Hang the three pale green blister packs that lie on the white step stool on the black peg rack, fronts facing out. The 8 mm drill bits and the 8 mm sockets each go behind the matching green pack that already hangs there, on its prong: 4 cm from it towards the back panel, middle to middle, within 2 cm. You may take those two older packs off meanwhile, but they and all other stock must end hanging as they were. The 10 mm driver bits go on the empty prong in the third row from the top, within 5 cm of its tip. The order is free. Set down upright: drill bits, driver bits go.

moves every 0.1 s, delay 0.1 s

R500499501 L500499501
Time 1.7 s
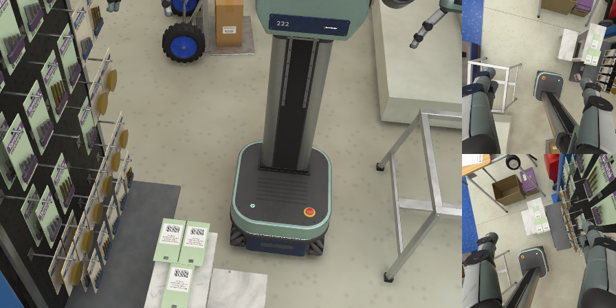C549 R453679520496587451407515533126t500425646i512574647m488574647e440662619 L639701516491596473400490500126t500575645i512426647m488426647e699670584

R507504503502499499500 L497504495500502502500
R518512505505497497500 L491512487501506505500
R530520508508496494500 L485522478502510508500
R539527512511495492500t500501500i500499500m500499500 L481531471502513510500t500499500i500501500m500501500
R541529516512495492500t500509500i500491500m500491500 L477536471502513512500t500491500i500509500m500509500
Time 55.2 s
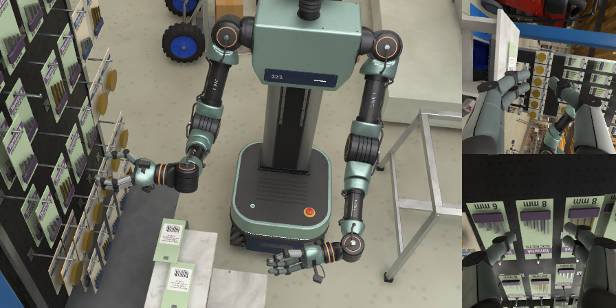C549 R418793491401497512488500401077t500453645i512546647m488546647e486819559 L539842442402514485487401492028t500523645i512478647m488478647e611809525

R500503504
R501499501
hold
hold
hold
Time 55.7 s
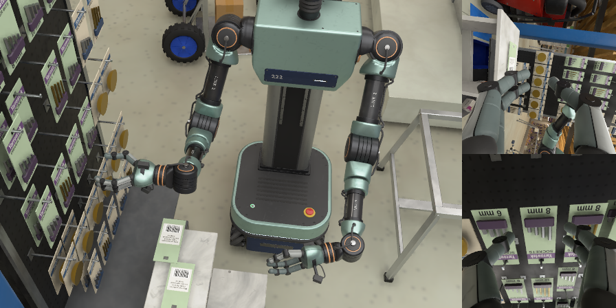C549 R417795491401497512488500401077t500453645i512546647m488546647e486820559 L539842442402514485487401492028t500523645i512478647m488478647e611809525

hold
hold
R500499500
hold
hold
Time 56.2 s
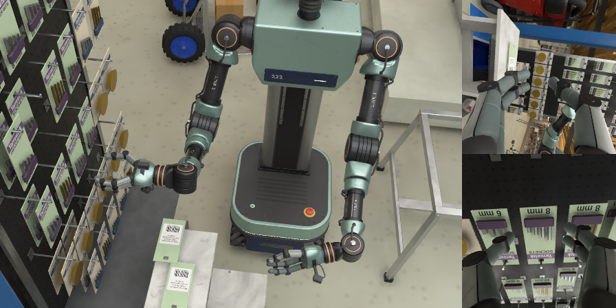C549 R417795491401498512488500401077t500453645i512546647m488546647e486819559 L539842442402514485487401492028t500523645i512478647m488478647e611809525

hold
R490498503
R479497504499501500500
R474498504
R474498504
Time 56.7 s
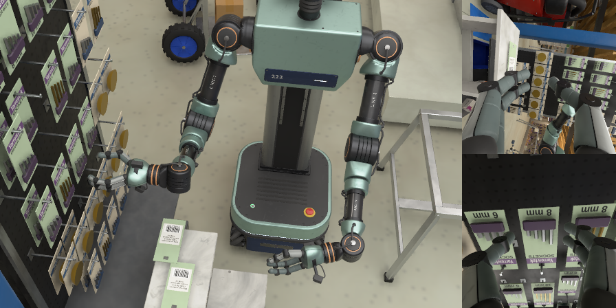C549 R410794492401497513487499401077t500453645i512546647m488546647e480818560 L539842442402514485487401492028t500523645i512478647m488478647e611809525

R478498504
R483498503
R491499502
hold
R501498501
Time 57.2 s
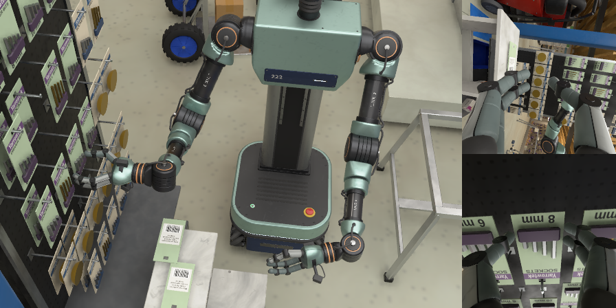C549 R402794493401498513487499401077t500453645i512546647m488546647e474816561 L539842442402514485487401492028t500523645i512478647m488478647e611809525

Rt500504500i500496500m500496500
Rt500505500i500495500m500495500
hold
Rt500505500i500495500m500495500
Rt500505500i500495500m500495500
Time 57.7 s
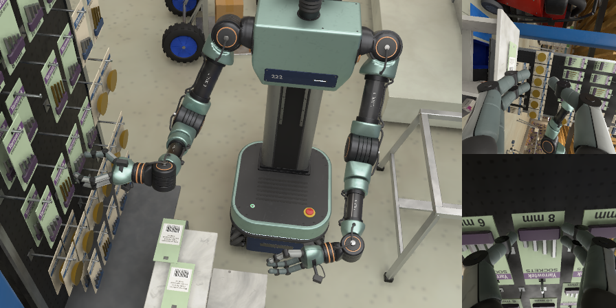C549 R402794493401498513487499401067t500457645i512542647m488542647e474816561 L539842442402514485487401492028t500523645i512478647m488478647e611809525

Ri500495500m500495500
Rt500501500i500499500m500499500
Rt500505500i500497500m500497500
Rt500509499i500494499m500494499
Rt500512498i500492499m500491499
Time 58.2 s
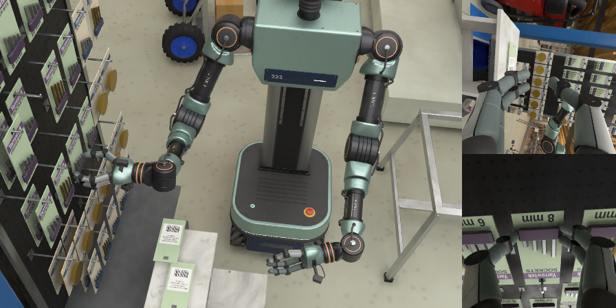C549 R402794493401498513487499401064t500459646i512540647m488540647e474816561 L539842442402514485487401492028t500523645i512478647m488478647e611809525

Ri500491499
Rt500512498i500490499m500490499
hold
R501496501
R501493501
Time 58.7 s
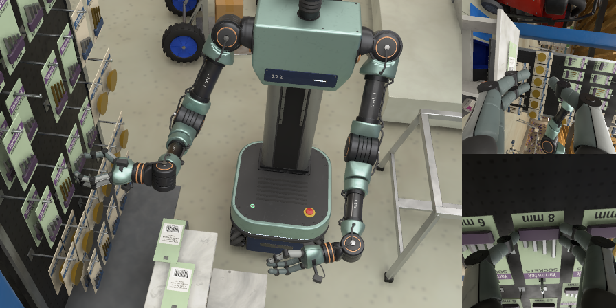C549 R403794493401498513487499401062t500460645i512539647m488539647e474816561 L539842442402514485487401492028t500523645i512478647m488478647e611809525

hold
R500496501
hold
hold
R504499501
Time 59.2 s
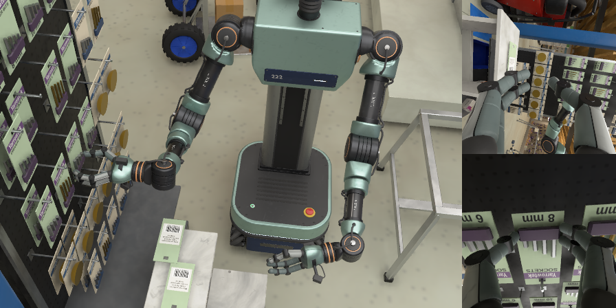C549 R402792493401498513487499401062t500460645i512539647m488539647e473815561 L539842442402514485487401492028t500523645i512478647m488478647e611809525

R507499500
R511499499
R515498499
R517498499
R518498499
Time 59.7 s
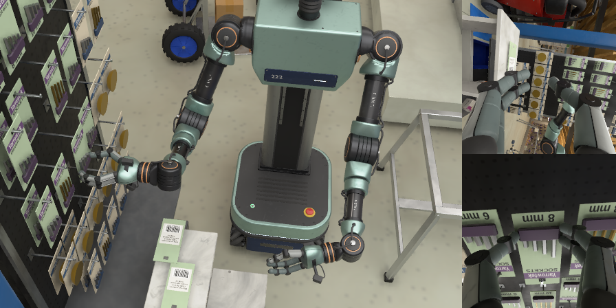C549 R407793492401498513487499401062t500460645i512539647m488539647e476816560 L539842442402514485487401492028t500523645i512478647m488478647e611809525

R521499498
R524497497
R519489495
R512479491500500500500
R503466486
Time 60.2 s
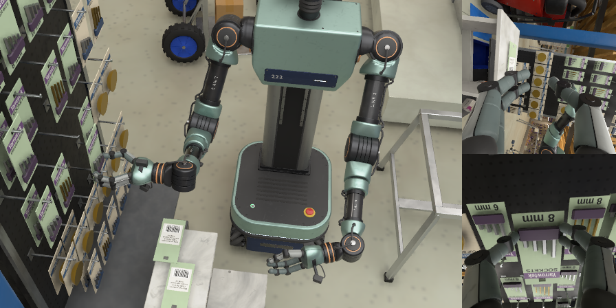C549 R418788489401498513487499401062t500460645i512539647m488539647e486818555 L539842442402514485487401492028t500523645i512478647m488478647e611809525

R497455483500500499500
R494450481
R494450481
R494449480500499500500
R495450481500499499500
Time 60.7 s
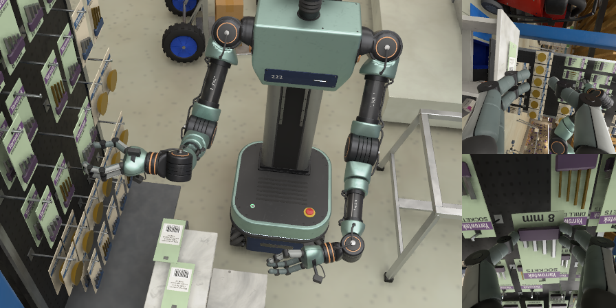C549 R415764479401499513487500401062t500460645i512539647m488539647e484805539 L539842441402514485487401492028t500523645i512478647m488478647e611809525

R495449481
R495449481
R495450481500499499500
R495453482
R496461486
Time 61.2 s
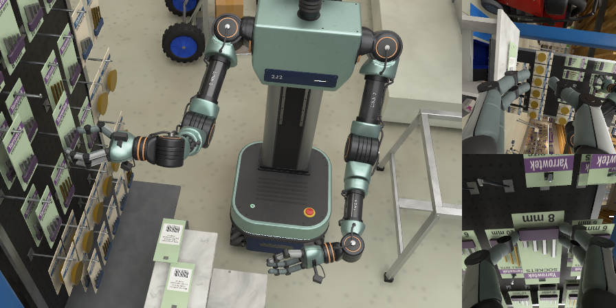C549 R412740469401501513487500401062t500460645i512539647m488539647e483789526 L539842441402514485487401491028t500523645i512478647m488478647e611809525

R497471491
R499484496
hold
hold
hold
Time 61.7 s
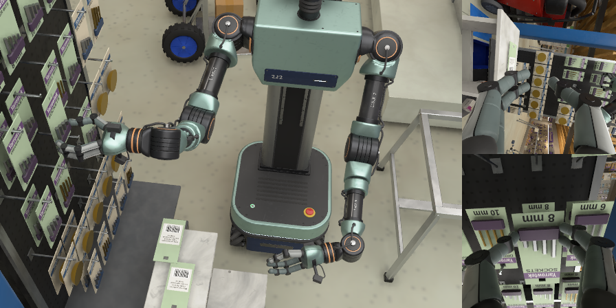C549 R411730465401501512488500401062t500460645i512539647m488539647e483777520 L539842442402514485487401492028t500523645i512478647m488478647e611809525

hold
R498498501
R495498502
R492498502
R490498503
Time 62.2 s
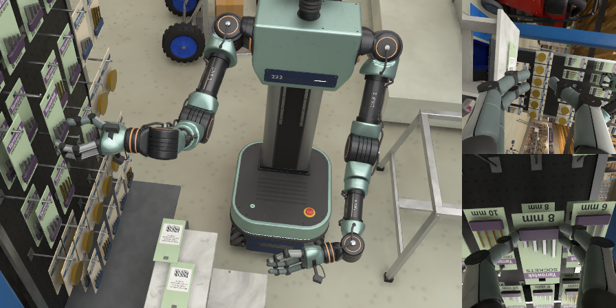C549 R409730465401501512488500401062t500460645i512539647m488539647e482777520 L539842442402514485487401492028t500523645i512478647m488478647e611809525

R489498503
R489498503
R489499503
R490499503
R494498502
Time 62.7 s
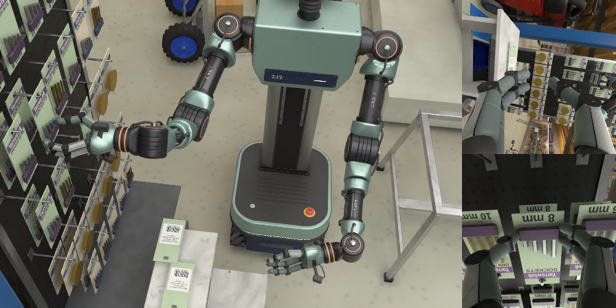C549 R402731466401501512488500401062t500460645i512539647m488539647e478776521 L539842442402514485487401492028t500523645i512478647m488478647e611809525

hold
R501498501
hold
hold
hold
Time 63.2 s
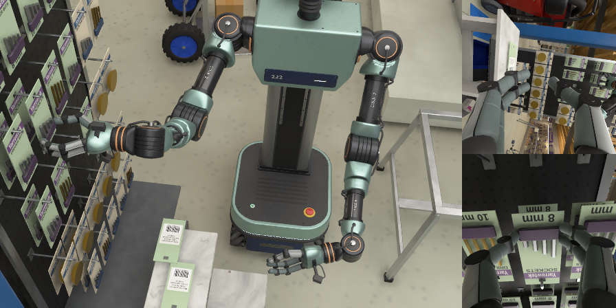C549 R402730466401501512488500401062t500460645i512539647m488539647e477776522 L539842442402514485487401492028t500523645i512478647m488478647e611809525

R500500502
R498501502
R497502502
R497502502t500509499i500493499m500493499
Rt500503500i500498500m500497500
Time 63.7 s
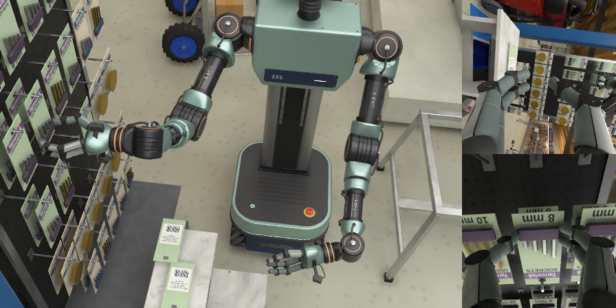C549 R400731466401501512488500401062t500460645i512539647m488539647e477776522 L539842442402514485487401492028t500523645i512478647m488478647e611809525

Rt500499500i500501500m500501500
Rt500498500i500502500m500502500
Rt500497500i500503500m500503500
Rt500498500
Rt500496500i500504500m500504500
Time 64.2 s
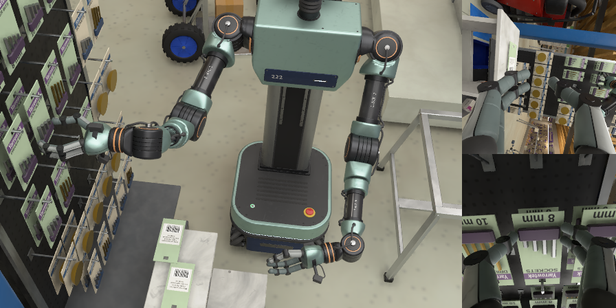C549 R400732466401501512488500401068t500457645i512542647m488542647e476776522 L539842442402514485487401492028t500523645i512478647m488478647e611809525

Rt500495500i500504500m500504500
Rt500496500
hold
hold
Ri500501500
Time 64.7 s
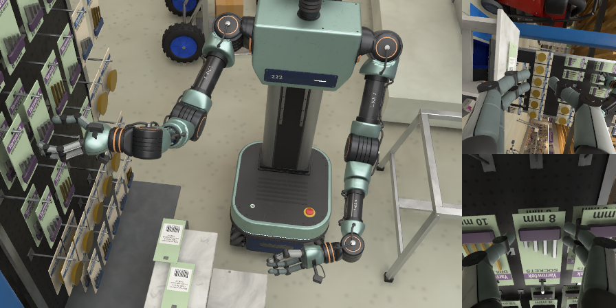C549 R400732466401501512488500401076t500453645i512546647m488546647e476776522 L539842442402514485487401492028t500523645i512478647m488478647e611809525

hold
hold
R514499500
R527501498500499500500
R532513497503496497500
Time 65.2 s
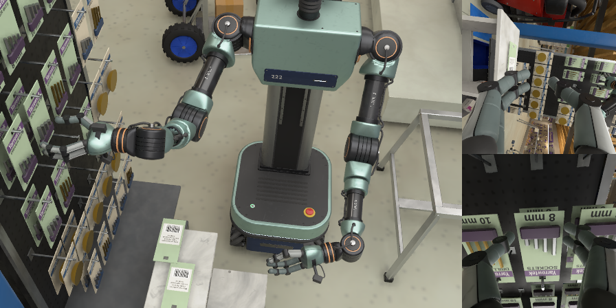C549 R405732466401501511489500401076t500453645i512546647m488546647e480778522 L539842442402514485487401492028t500523645i512478647m488478647e611809525

R530526499505492494500
R526536500507489491500
R522540500508488490500t500496500i500504500m500505500
R520541500508488489500t500490500i500510500m500510500
R520541500508488489500t500491500
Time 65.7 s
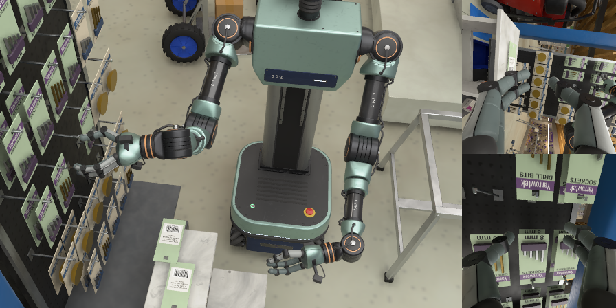C549 R419751464402517493509513401084t500449646i512550647m488550647e486793528 L539842442402514485487401492028t500523645i512478647m488478647e611809525

R520541500508488489500
R520542500508488489500
R519540499508488490500
R520542499509488489500
R520541500509488489500
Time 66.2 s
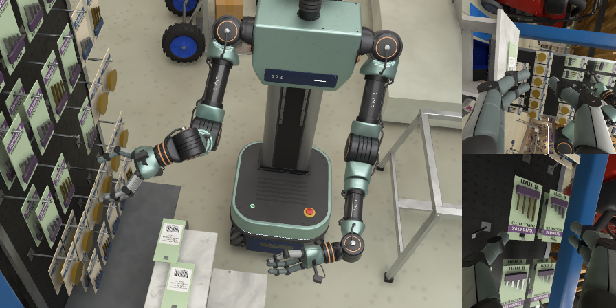C549 R428772463409535477532523408095t500443646i512556647m488556647e489803535 L539842442402514485487401492028t500523645i512478647m488478647e611809525

R520542500508488489500
R519542499508488489500
R519541499508487489500
R519541499508487489500
R519540499508488489500
